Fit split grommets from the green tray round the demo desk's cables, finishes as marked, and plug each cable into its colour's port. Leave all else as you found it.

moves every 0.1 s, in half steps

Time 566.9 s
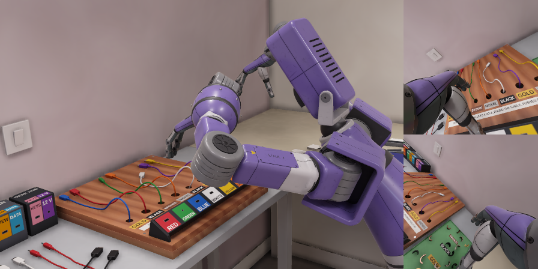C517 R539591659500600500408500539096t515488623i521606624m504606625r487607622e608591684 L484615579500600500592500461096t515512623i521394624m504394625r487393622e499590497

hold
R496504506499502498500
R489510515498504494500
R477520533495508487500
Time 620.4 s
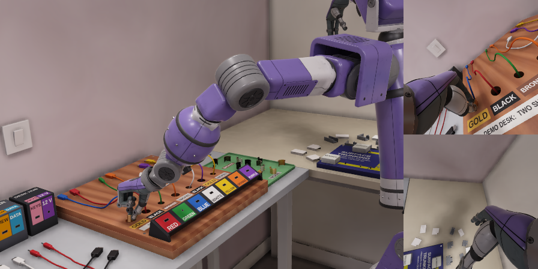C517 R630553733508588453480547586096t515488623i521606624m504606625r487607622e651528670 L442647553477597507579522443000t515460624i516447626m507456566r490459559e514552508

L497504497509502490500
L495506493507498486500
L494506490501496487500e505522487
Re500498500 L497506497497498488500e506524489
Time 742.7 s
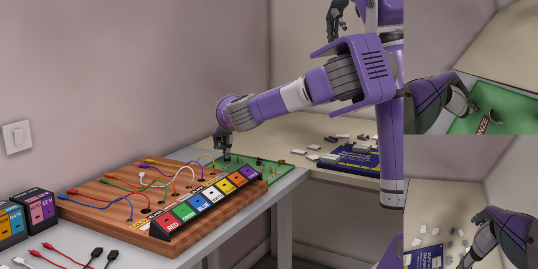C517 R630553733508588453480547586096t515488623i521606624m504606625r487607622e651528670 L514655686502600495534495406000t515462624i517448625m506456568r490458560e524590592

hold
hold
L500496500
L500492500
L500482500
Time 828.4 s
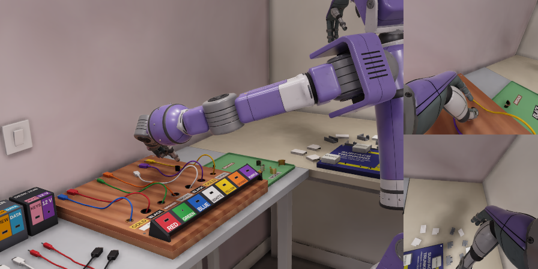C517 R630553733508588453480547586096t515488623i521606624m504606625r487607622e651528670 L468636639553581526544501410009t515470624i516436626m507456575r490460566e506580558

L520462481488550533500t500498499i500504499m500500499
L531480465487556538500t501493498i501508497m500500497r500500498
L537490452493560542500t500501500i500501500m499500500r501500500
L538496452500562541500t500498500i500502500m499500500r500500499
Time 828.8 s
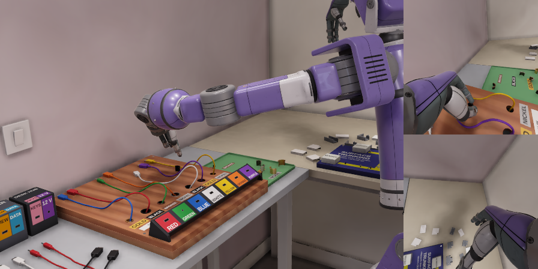C517 R630553733508588453480547586096t515488623i521606624m504606625r487607622e651528670 L473631631533594502505501400001t516466623i516442624m506456573r490460565e505574553

L540498449503560540500t500495499i501505499m500500498r500500498
L541498448506560541500t500491498i501509497r500500497
L539498447512558539500t499502501i499496501m500500502r500500502
L539502447516560534500m500500502r500500503
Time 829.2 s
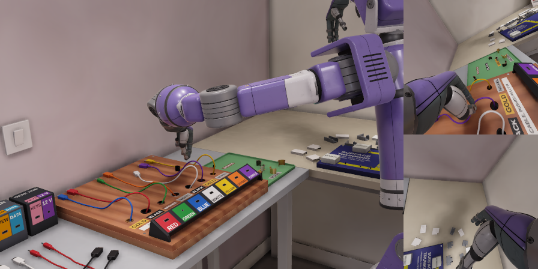C517 R630553733508588453480547586096t515488623i521606624m504606625r487607622e651528670 L481631620502600499460500408000t515462623i517446623m506456572r490460564e505571537

L537506448520562533500i499493502m500500502
L531512455524558531500
L518522471520546522500
L508532488513530512500
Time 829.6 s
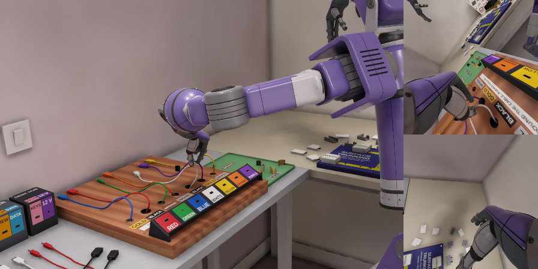C517 R630553733508588453480547586096t515488623i521606624m504606625r487607622e651528670 L486633611483597518427500432004t515466624i516440625m506456574r490460566e507570525

L502526499507514506500
L500516500
hold
L500502500500500500500
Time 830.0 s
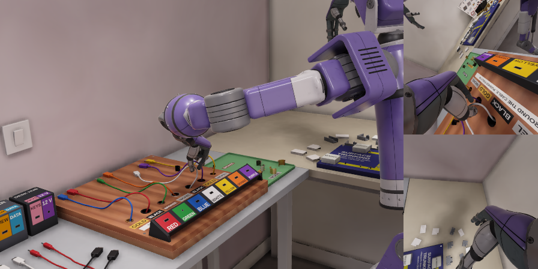C517 R630553733508588453480547586096t515488623i521606624m504606625r487607622e651528670 L487637611482596522423500437004t515467624i516440625m506456574r490460566e507571525

hold
hold
Lt500497500i500502500
Lt500495500i500504500
Li500504500
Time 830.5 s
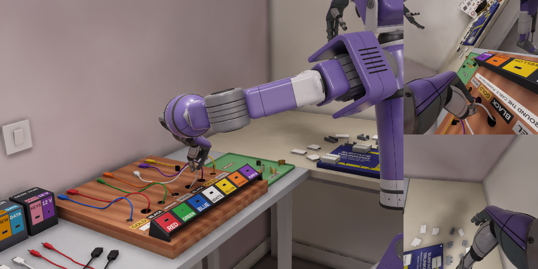C517 R630553733508588453480547586096t515488623i521606624m504606625r487607622e651528670 L486637611482596522423500437000t515463624i516442625m506456574r490460566e507571525

Lt500496500i500504500
Lt500496500i500504500
Lt500496500i500505500
Lt500494500i501506500
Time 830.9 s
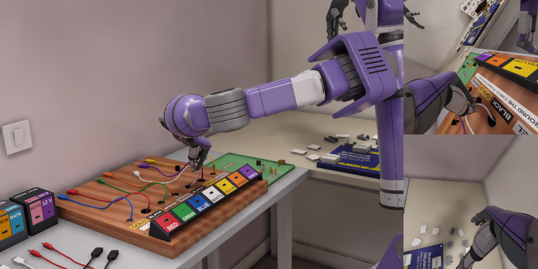C517 R630553733508588453480547586096t515488623i521606624m504606625r487607622e651528670 L487637611482596522423500437000t515462625i516445626m506456574r490460566e507571525

Lt500493499i501507498
Lt500491499i501508498
Lt501493497
Lt501488496i502512497m500500498r500500498
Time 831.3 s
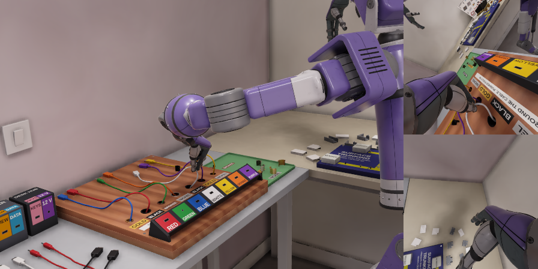C517 R630553733508588453480547586096t515488623i521606624m504606625r487607622e651528670 L486637611482596522423500437000t515462626i516446626m506456574r490460566e507571525

Lt502485494i503517494m500500497r500500497
Lt502483494m500500497r500500497
Lm500500497r500500497
Lt501482494m500500497r500500497
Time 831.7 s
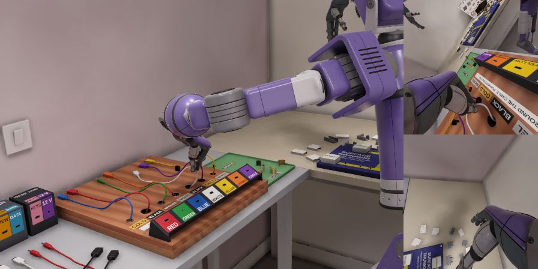C517 R630553733508588453480547586096t515488623i521606624m504606625r487607622e651528670 L486637611482596522423500437000t515463626i517448626m506456570r490460562e507571525

Lm500500497r500500497
Lm500500497r500500497
L496498502500498500500m500500497r500499497
L492496501500492500500m500500497r500499497
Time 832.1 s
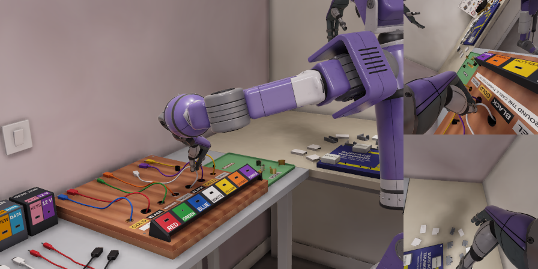C517 R630553733508588453480547586096t515488623i521606624m504606625r487607622e651528670 L486637611481596522424500436000t515463626i517448626m506456566r490459558e507571525

L484494504500486500500m500500497
L477492507500480500500m500499498r500499499
L469492509502472499500m500499498r500499499
L466494507502470499500r500499499
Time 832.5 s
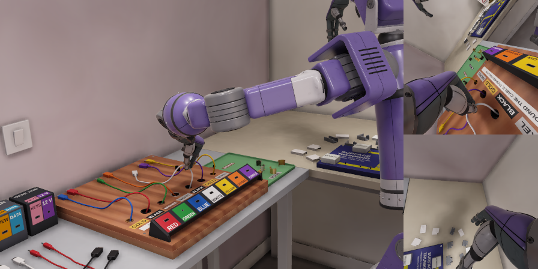C517 R630553733508588453480547586096t515488623i521606624m504606625r487607622e651528670 L480635612478596519436500423000t515463626i517448626m506455563r490458556e507570525

L467498503500472500500
L471502503500476500500
L479504502500482500500
L487502501501488502500
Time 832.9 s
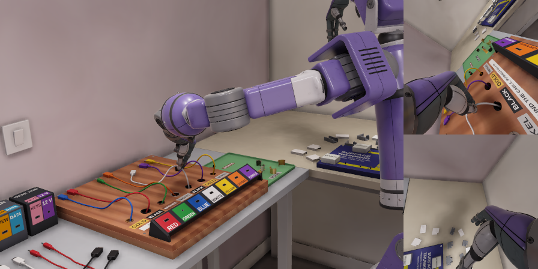C517 R630553733508588453480547586096t515488623i521606624m504606625r487607622e651528670 L475636613476596515449500414000t515463626i517448626m506455563r490457556e507570525

hold
hold
hold
Lt501484495i502512496m500500501r500500501
Lt501492497i501504498m500501505r500501504
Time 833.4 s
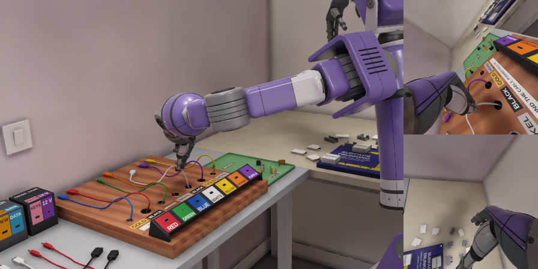C517 R630553733508588453480547586096t515488623i521606624m504606625r487607622e651528670 L474636613475596515450500414000t515463626i517448626m506455563r490458556e507570525

Lt500501498i499493500m500502508r500501505
Lt500504499i499491500m500500506r500501505
Lt500504499i499491499m500500506r500501506
Lm500500502r500501505
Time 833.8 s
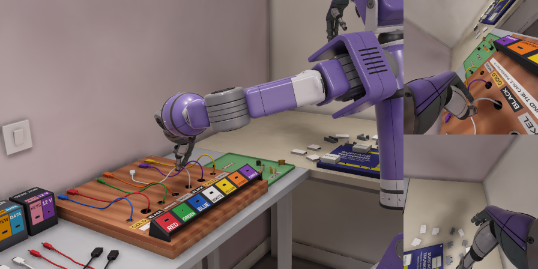C517 R630553733508588453480547586096t515488623i521606624m504606625r487607622e651528670 L474636613475596515450500414004t515466624i516440625m506456572r490459564e507570525

Li499498500m500500502
Lm500500502
L500496500i500501500
L500490500
L502478499
